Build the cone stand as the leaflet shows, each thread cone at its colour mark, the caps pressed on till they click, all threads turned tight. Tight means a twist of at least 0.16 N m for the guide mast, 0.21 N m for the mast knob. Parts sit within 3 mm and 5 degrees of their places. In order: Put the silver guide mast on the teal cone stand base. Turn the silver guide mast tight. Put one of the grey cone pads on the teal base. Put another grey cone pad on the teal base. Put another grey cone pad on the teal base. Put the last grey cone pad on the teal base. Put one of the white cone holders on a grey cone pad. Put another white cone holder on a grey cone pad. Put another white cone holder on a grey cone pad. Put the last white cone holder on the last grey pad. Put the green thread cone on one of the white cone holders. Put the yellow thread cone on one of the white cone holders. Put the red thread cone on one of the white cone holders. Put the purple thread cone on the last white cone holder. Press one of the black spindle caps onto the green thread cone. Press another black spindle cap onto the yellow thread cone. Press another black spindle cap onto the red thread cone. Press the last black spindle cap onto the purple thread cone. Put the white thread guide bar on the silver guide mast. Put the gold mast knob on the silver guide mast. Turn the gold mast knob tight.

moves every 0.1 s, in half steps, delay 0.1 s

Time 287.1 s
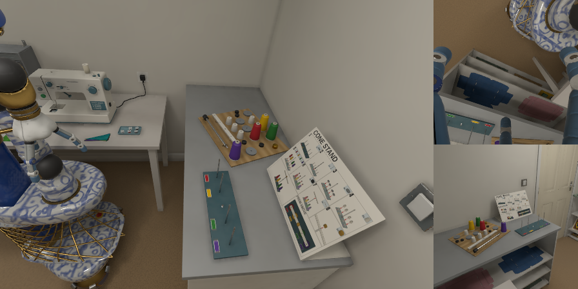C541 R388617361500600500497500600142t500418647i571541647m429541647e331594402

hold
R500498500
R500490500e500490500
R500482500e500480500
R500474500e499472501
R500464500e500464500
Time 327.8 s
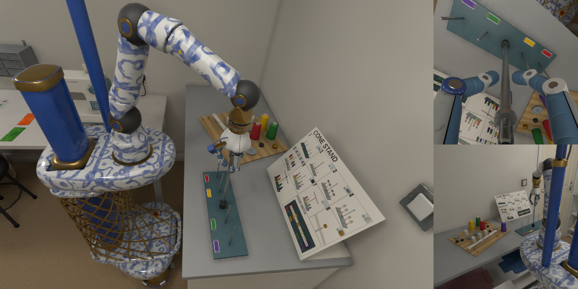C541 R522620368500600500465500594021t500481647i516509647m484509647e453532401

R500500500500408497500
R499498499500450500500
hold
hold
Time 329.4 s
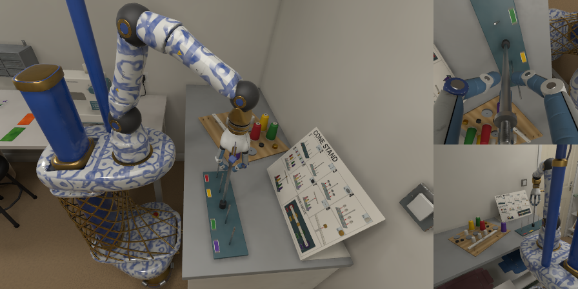C541 R522621367500600500423500564014t500485647i513508647m487507647e453532400

Rt500504498i494497497m506497497
Rt500509496i488493493m512493493
Rt500510495i486492492m514492492
Rt500510495
R500498500500516500500i487492492
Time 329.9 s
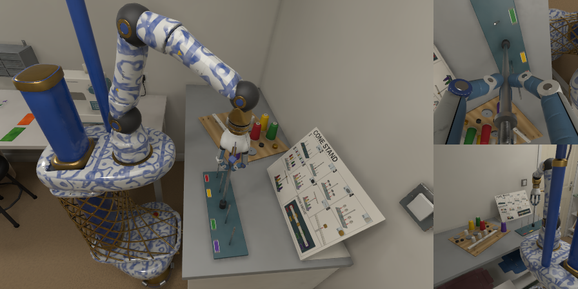C541 R522621368500600500423500564007t500488646i510506646m490505646e453532400

R500498500500556500500m513493492
R500498500500592500500t500510495i486492492
R500498500500606500500t500512494i484492490m514491491
R500498500500608500500t500513493i482492489m515489490
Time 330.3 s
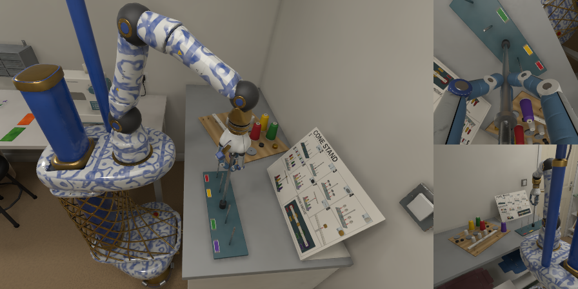C541 R523621367500600500470500595007t500488646i511505646m492507646e453532401

R500498500501608501500i481492488m515488489
R500498500501608501500
R500498500500606500500
R499498501500608500500
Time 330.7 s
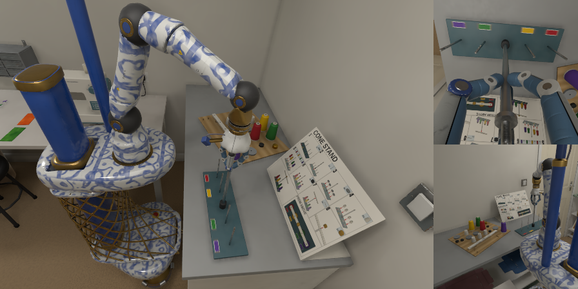C541 R523621367500600500548500588006t500488646i511505646m492506646e453532402

R499498501501608501500
R500498500501608501500
R499498501500608500500e506502514
R499498501500608500500
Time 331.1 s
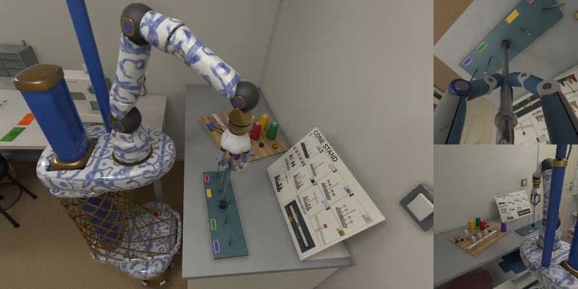C541 R522621367500600500596500526006t500488646i511505646m492506646e454532404

R500498503501606501500i481493489m514487490
R500498500501608501500
R500498503500608500500
R500498503500608500500
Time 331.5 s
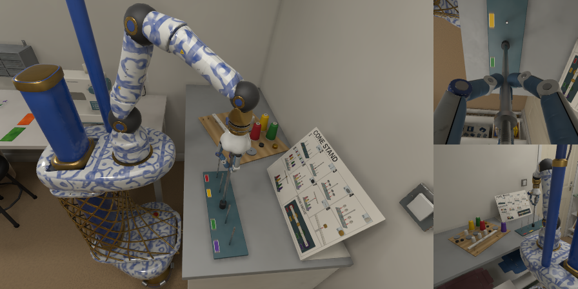C541 R522621367500600500586500449006t500488646i510505646m491506646e455533406

R500498500500608500500
R501498501500608500500
R500498503500608500500
R501498501500608500500
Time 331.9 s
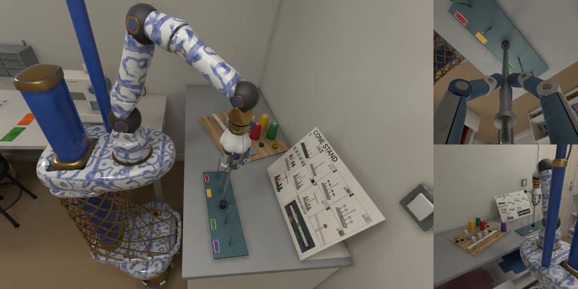C541 R522621367500600500523500403006t500488646i510505646m491506646e456533408

R501498501500608500500
R501498501500608500500m515487489
R501498501500608500500
R501498501501606499500
